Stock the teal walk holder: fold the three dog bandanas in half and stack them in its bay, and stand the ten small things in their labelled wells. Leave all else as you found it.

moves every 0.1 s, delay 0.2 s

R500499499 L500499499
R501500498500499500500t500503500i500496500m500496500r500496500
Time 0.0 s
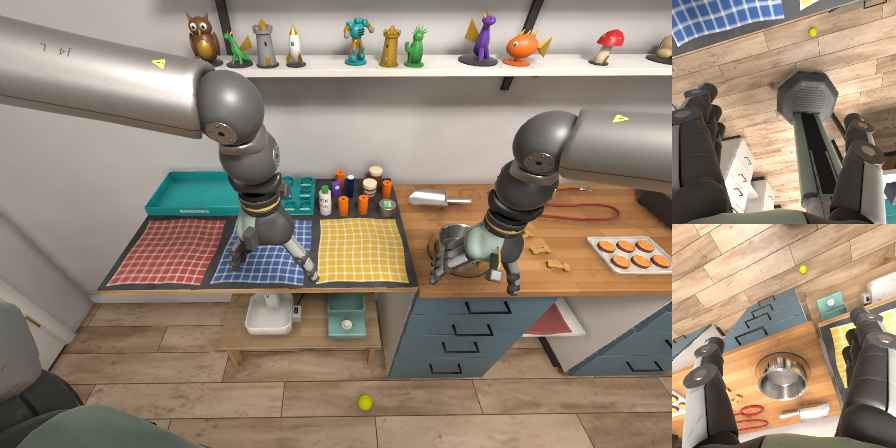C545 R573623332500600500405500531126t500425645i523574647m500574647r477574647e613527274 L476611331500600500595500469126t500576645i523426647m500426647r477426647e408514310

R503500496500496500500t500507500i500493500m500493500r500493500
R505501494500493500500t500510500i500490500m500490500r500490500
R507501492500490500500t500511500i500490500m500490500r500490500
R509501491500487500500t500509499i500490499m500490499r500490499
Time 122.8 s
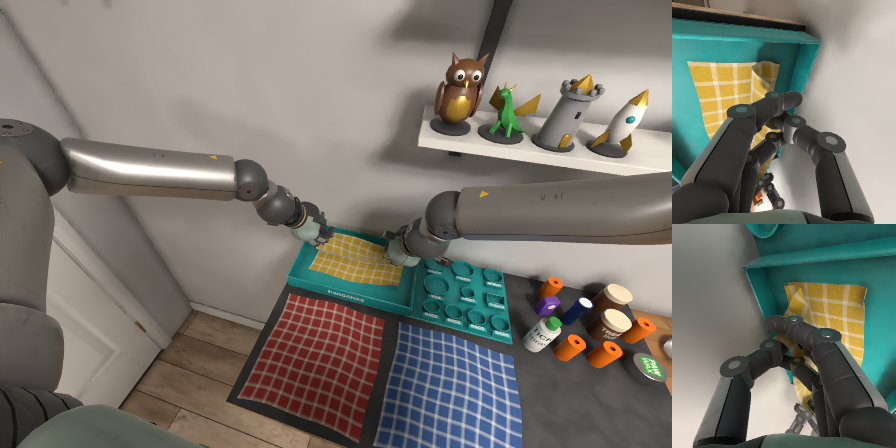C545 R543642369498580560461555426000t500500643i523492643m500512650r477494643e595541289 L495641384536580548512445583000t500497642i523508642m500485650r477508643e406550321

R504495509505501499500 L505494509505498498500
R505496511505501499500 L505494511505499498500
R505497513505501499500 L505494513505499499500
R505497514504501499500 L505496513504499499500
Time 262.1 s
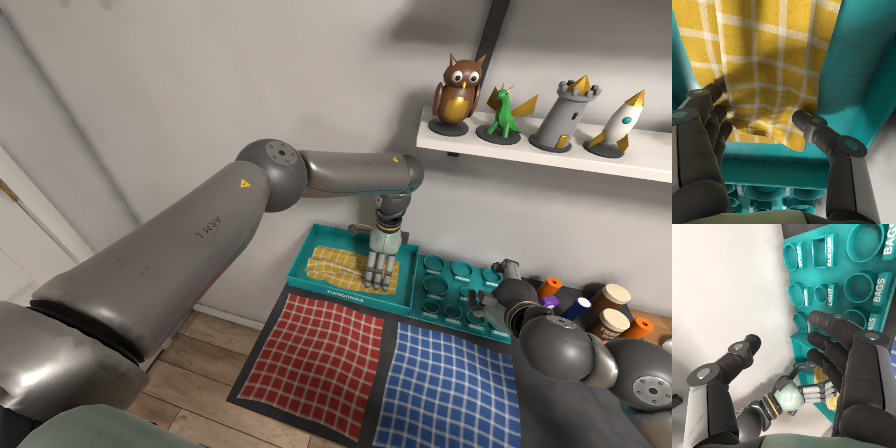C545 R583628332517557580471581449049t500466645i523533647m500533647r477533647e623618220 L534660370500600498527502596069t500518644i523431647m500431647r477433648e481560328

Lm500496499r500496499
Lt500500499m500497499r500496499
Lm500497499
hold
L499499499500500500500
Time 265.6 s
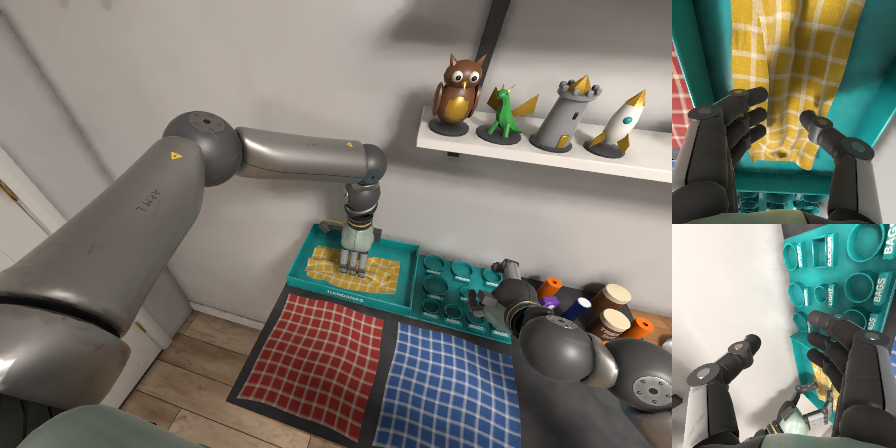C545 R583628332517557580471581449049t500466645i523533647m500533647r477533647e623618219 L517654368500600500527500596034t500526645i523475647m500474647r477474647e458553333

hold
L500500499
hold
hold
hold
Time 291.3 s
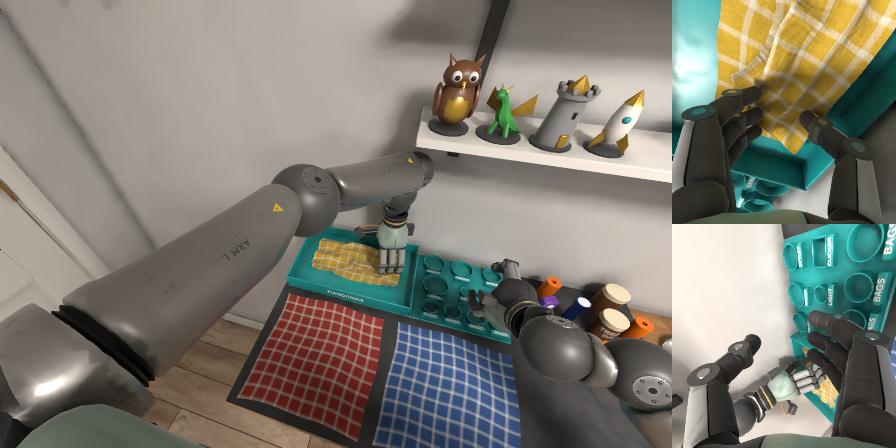C545 R583628332517557580471581449049t500466645i523533647m500533647r477533647e623618220 L538660374500600497496503600039t500526644i523468648m500469647r477468647e492566322

Li500492500m500491500r500491500
Li500493499m500491500r500492499
Li500493499m500491499r500492499
Li500493499m500492499r500493499
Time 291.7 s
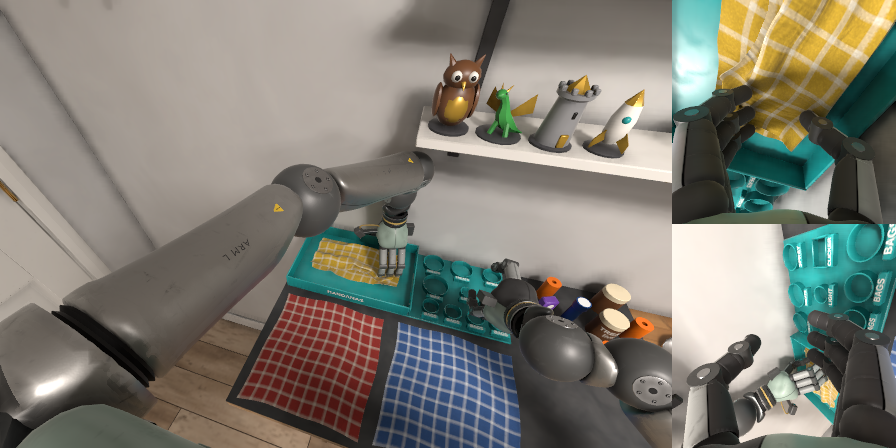C545 R583628332517557580471581449049t500466645i523533647m500533647r477533647e623618220 L538660374500600497496503600048t500526645i523458648m500460648r477459648e492566322

Li500494499m500493499
hold
hold
hold
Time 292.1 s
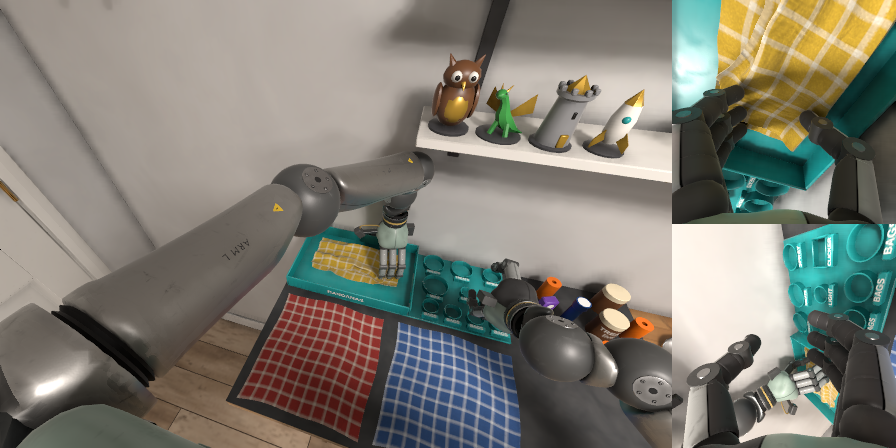C545 R583628332517557580471581449049t500466645i523533647m500533647r477533647e623618220 L538660374500600497496503600056t500526645i523451647m500452647r477451647e492566322

Li500494500m500493500r500493500
Li500498501m500498501r500494500
Lm500498501r500494500
Li500499501m500499501r500495500
Li500498501m500498501
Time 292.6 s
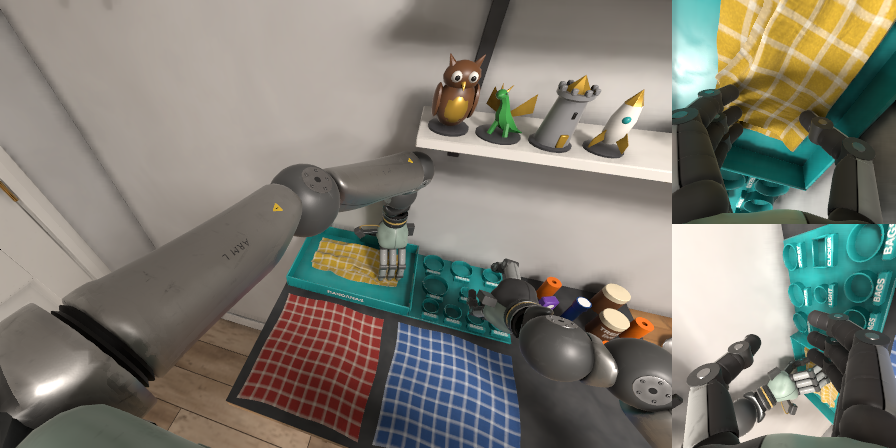C545 R583628332517557580471581449049t500466645i523533647m500533647r477533647e623618220 L538660374500600497496503600061t500526644i523446647m500446647r477445647e492566322

Lm500497500r500496500
Li500497500m500497500r500496500
Li500496500m500496500
Lr500497500
Lm500497500r500497500
Li500497500m500497500r500497500
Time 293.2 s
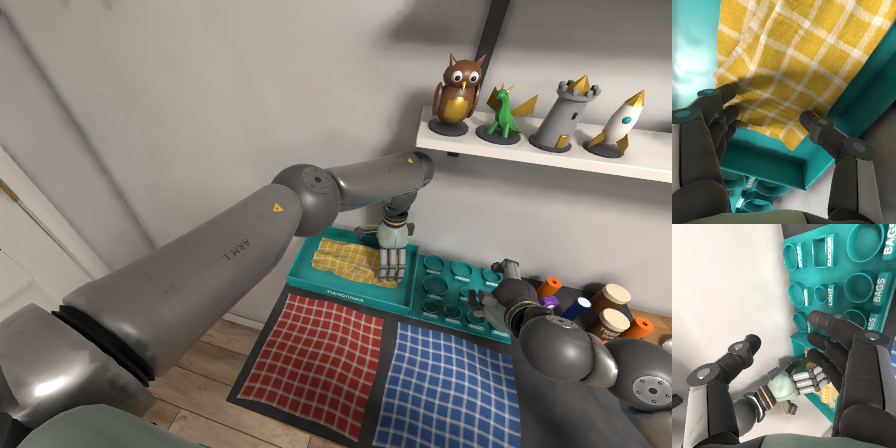C545 R583628332517557580471581449049t500466645i523533647m500533647r477533647e623618220 L538660374500600497496503600065t500526644i523443648m500443648r477438647e492566322

Li500497500m500497500r500496500
Li500497500m500497500
L498499498500500500500i500497500m500497500r500497500
Li500497500m500497500
L497500497499500500500i500497500m500497500
L497497496i500497500m500497500
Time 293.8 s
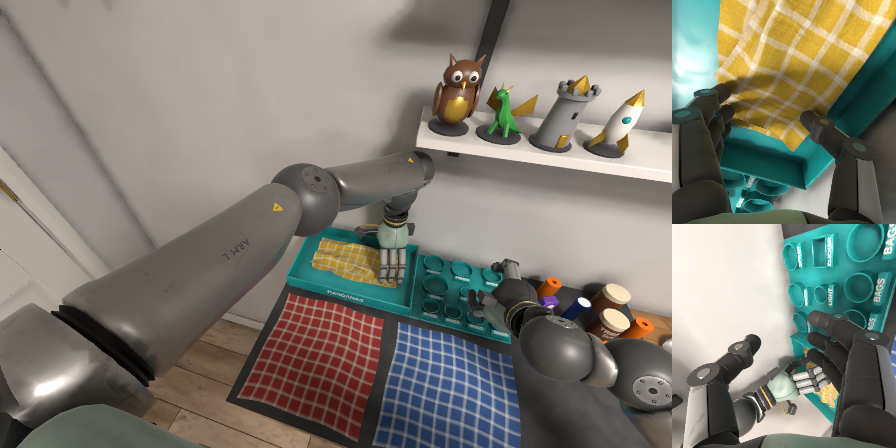C545 R583628332517557580471581449049t500466645i523533647m500533647r477533647e623618220 L538660374499600497496503600071t500527645i523438648m500439648r477432647e492565322

L497494497i500497500m500497500
L497495498i500497500m500497500
Li500497500m500497500
Li500496499m500497499
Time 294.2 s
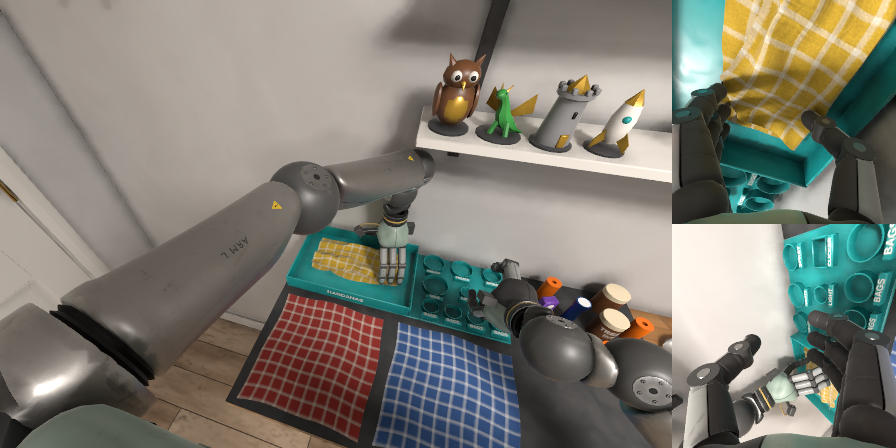C545 R583628332517557580471581449049t500466645i523533647m500533647r477533647e623618220 L538658374499600496496504600075t500528645i523434648m500435648r477431647e492565322

Li500496499m500496499
Li500496499
hold
L498498498i500497500m500498500
L497496497501500500500i500498500m500498500
L497493496503500499500m500498500
L496491497504500499500m500498500
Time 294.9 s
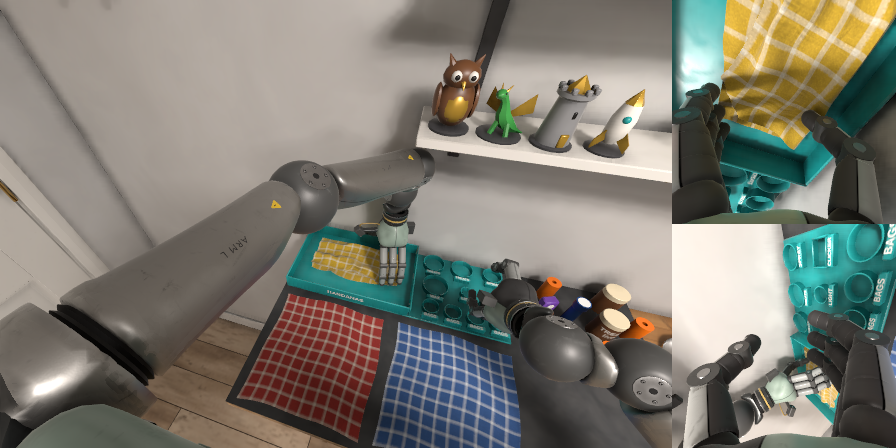C545 R583628332517557580471581449049t500466645i523533647m500533647r477533647e623618220 L538658374499600496496504600081t500528645i523427647m500429647r477431647e492564322

L495490496504501499500
L495490495505502498500
L493490493505503498500
L491491492505504498500e475487508
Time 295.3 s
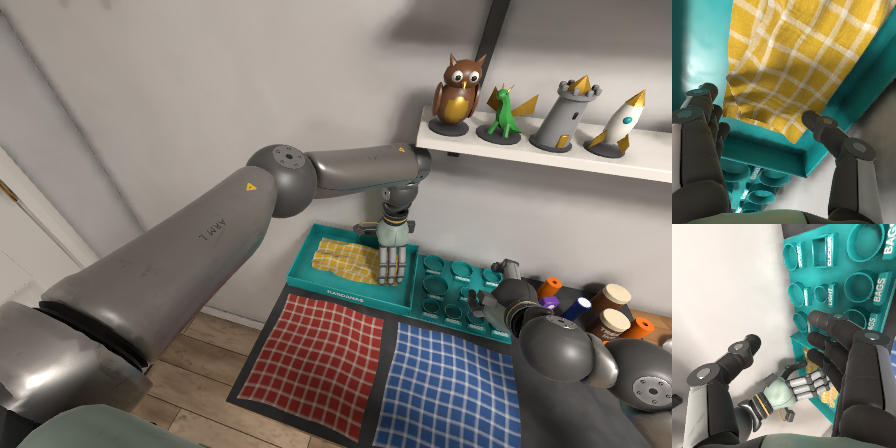C545 R583628332517557580471581449049t500466645i523533647m500533647r477533647e623618219 L537655373500600502497498600084t500528645i523426647m500426647r477431647e483560327

L490493492505504498500
L489495491504503499500
L491496492503502499500
L493497494502502499500
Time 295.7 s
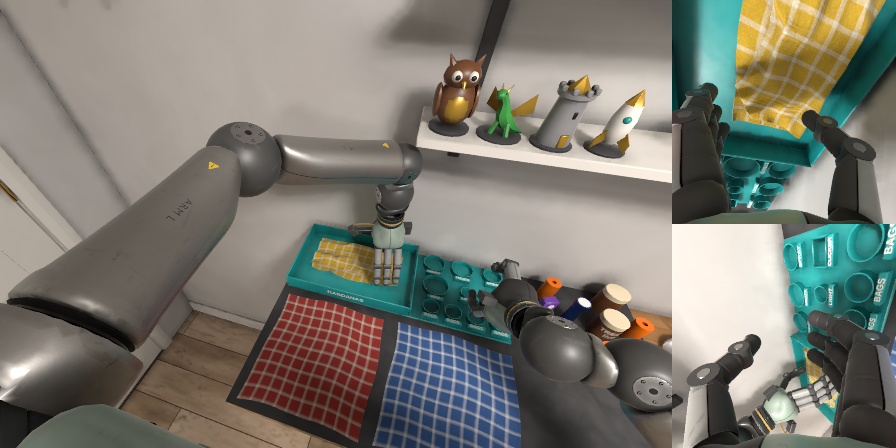C545 R583628332517557580471581449049t500466645i523533647m500533647r477533647e623617219 L534651370503599510502490599085t500528645i523426647m500426647r477431647e470555331

L495498496
hold
hold
hold
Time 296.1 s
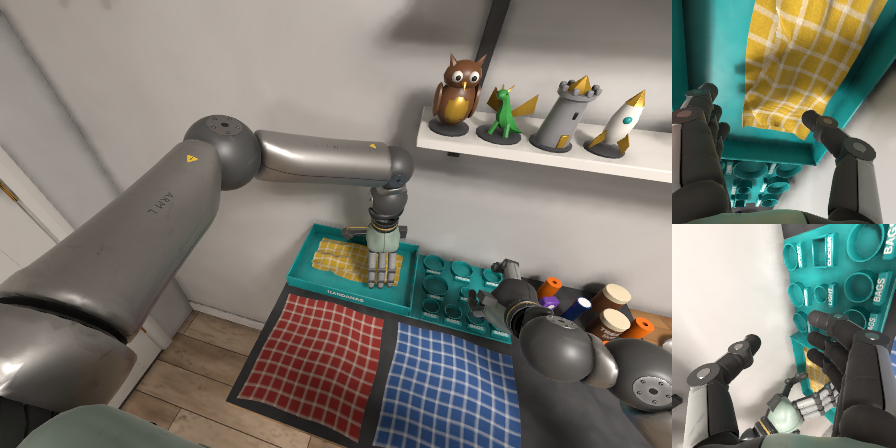C545 R584628332517557580471581449049t500466645i523533647m500533647r477533647e624617219 L532650368504599513505486599085t500528645i523426647m500426647r477431647e465554332

hold
hold
L500500500
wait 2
Lt500505501r500499500
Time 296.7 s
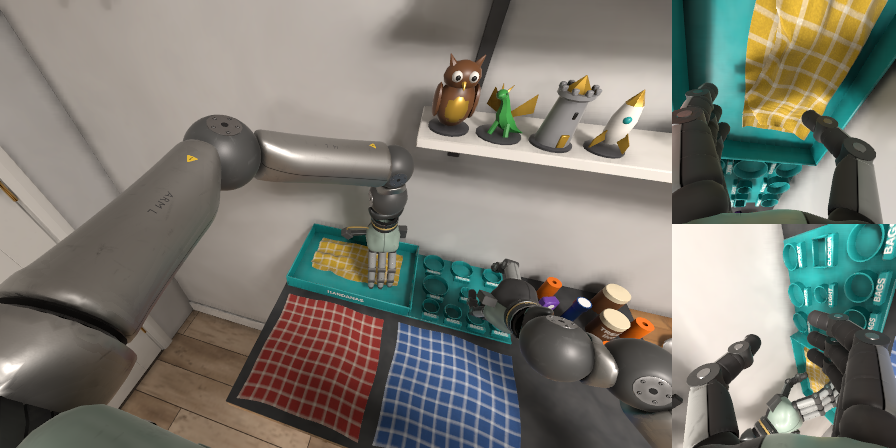C545 R583628332517557580471581449049t500466645i523533647m500533647r477533647e623618220 L532650368504599513505487599085t500528645i523426647m500426647r477431647e465554332

L499499499500499500500t500525500i500504500m500504500r500503500
L500499499500498500500t500521500i500507500m500507500r500507500
L501500498499497501500t500513499i500510500m500510500r500510500
L502500497498497501500t500504498i500510499m500510499r500510499
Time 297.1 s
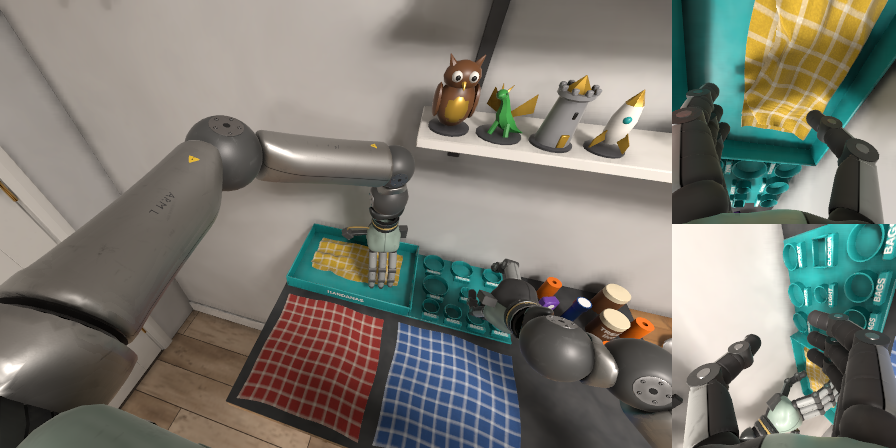C545 R583628332517557580471581449049t500466645i523533647m500533647r477533647e623618219 L532650368504599513504487599093t500539646i523429647m500429647r477433647e465554332

L503501496498496501500t500502499i500510499m500510499r500510499
L504501495498495501500t500513499i500510499m500510499r500511499
L503501496498495501500t500513500i500510500m500510500r500511500
L503501496498495501500i500511500m500511500r500511500
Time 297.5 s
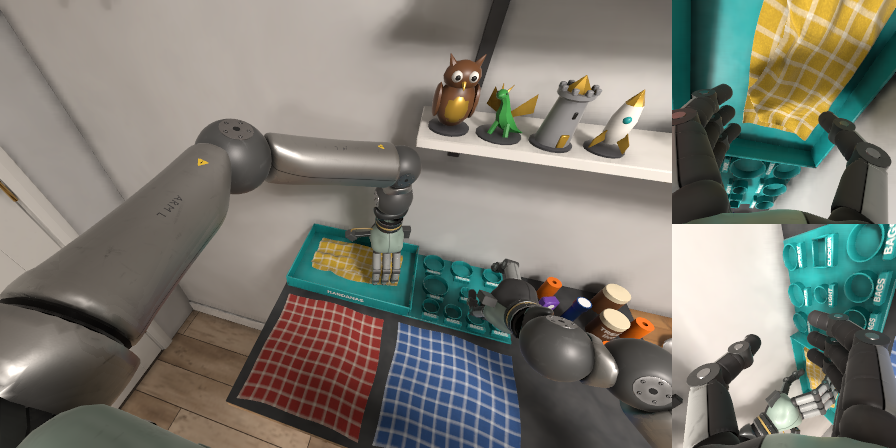C545 R583628332517557580471581449049t500466645i523533647m500533647r477533647e623618219 L533651367502599510498490599088t500548645i523442647m500442647r477445646e468555332

L503501496498494501500i500511500m500511500r500512500
L503502495498495500500i500512500m500512500r500512500e511499495
L503502495498495500500i500512500m500512500r500512500e511498496
L503501495498494500500i500512500m500512500r500512500e510500497
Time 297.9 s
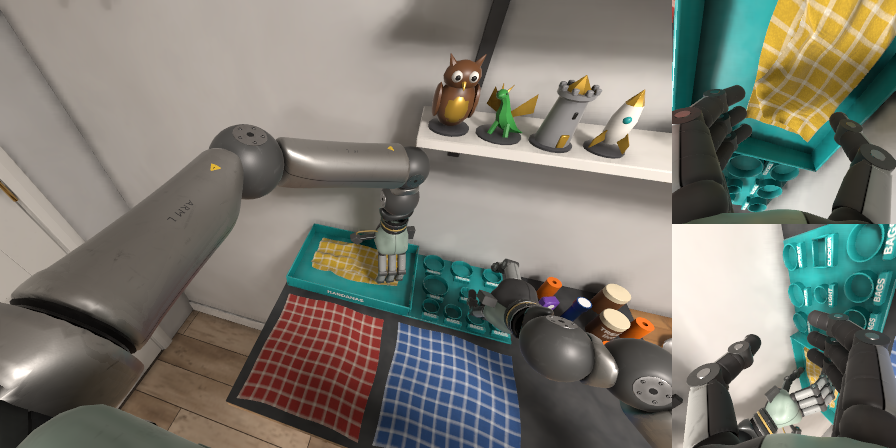C545 R583628332517557580471581449049t500466645i523533647m500533647r477533647e623618219 L536652366500600507490493599088t500560645i523454647m500454647r477459646e473556330

L502502495498494500500i500512500m500512500r500511500e509502496
L502503495498495500500i500512500m500512500r500505500
L502503495499495500500i500505500m500505500r500504500
L502503495499496499500i500505500m500505500
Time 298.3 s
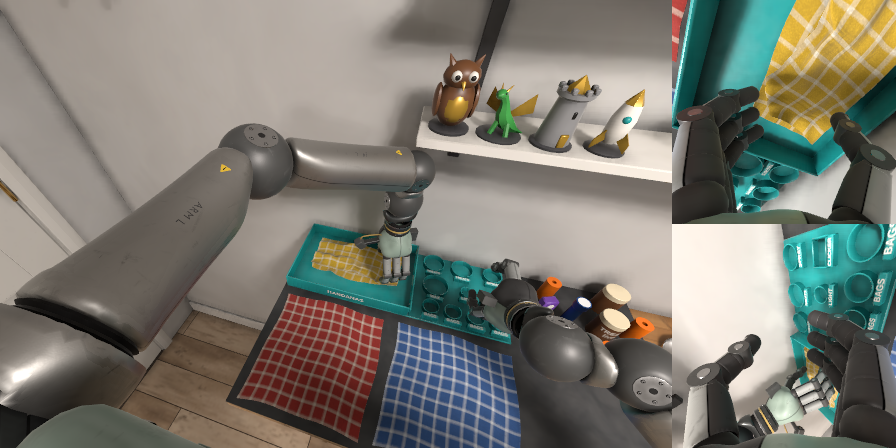C545 R583628332517557580471581449049t500466645i523533647m500533647r477533647e623618220 L537653364499600504482496598074t500560645i523468647m500468647r477472646e476555329

L501502496499497499500t500488500i500501500m500501500
L500501497t500491500i500501500m500501500
L499500498500499500500t500489500i500501500m500501500
Lt500490500
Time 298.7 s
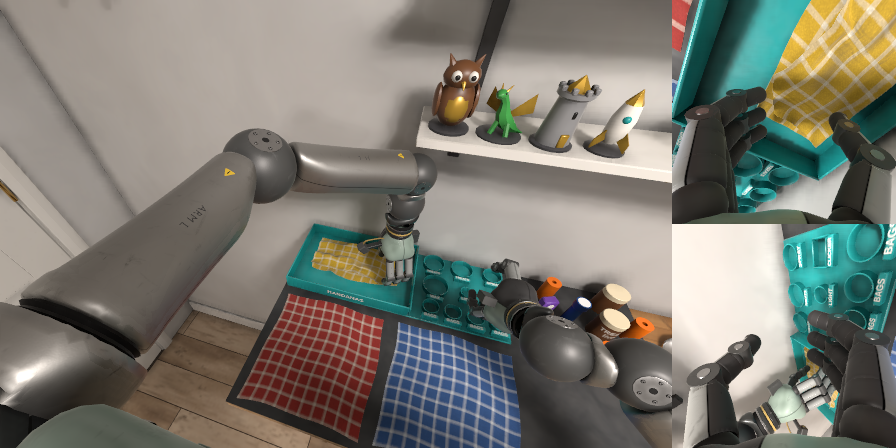C545 R583628332517557580471581449049t500466645i523533647m500533647r477533647e623618220 L538655362499600502476498597065t500556645i523473647m500473647r477474646e477557329

Lt500489500
Lt500488500m500501500
Lt500488500
L499500499t500488500
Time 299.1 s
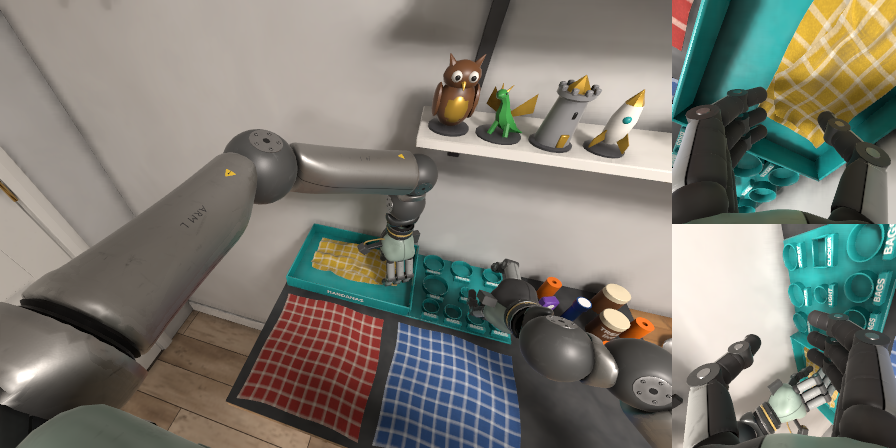C545 R583628332517557580471581449049t500466645i523533647m500533647r477533647e623618220 L538655362499600502476498597053t500544645i523474647m500474647r477475646e477557329

L499501499t500488500
L499503498t500496499i500503500m500503500r500503500
L498504499t500491498i500506499m500506499r500506499
L498504499t500498500i500499500m500499500r500499500
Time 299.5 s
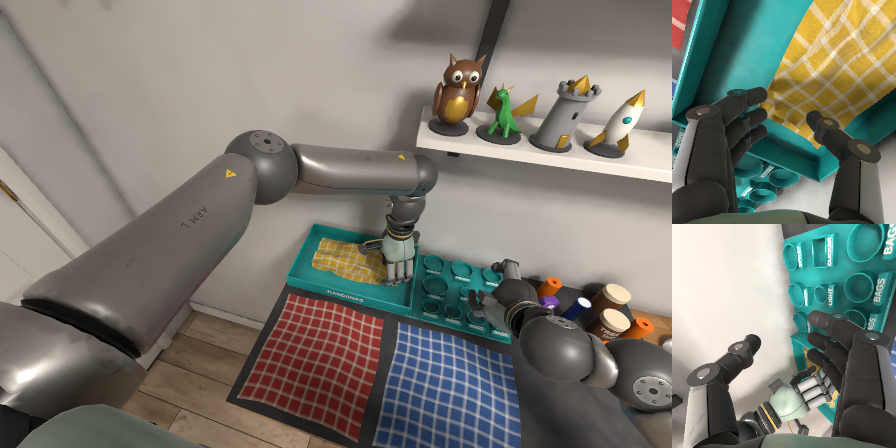C545 R583628332517557580471581449049t500466645i523533647m500533647r477533647e623618220 L538655362499600502476498597039t500532645i523474647m500475647r477475646e478557329

L499504499499500500500t500498500i500499500m500499500r500499500
L499504499t500499501i500497501m500497501r500497501
L498504499i500499500m500498500
L498503498500500499500i500499500m500499500
